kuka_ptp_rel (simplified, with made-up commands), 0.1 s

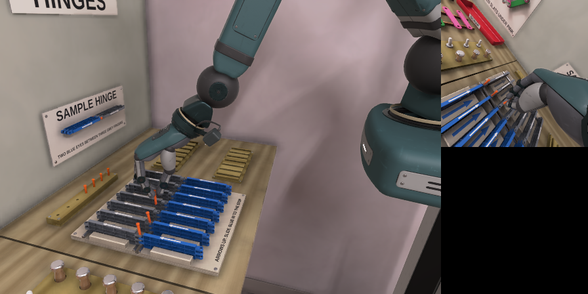R joints -25 35 123 -15 0, 516 230 91, 0 0 -100, 91 42 1, 0, tips 16 42 124, 24 55 125, 7 53 125. Torso joints 635. Base. Camera 215 647 414, 34 -85 -41, -92 -39 4

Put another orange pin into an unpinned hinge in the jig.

PTP_REL {A1 -0.01, A2 0.07, A3 0.03, A4 -0.11, A5 0.01}
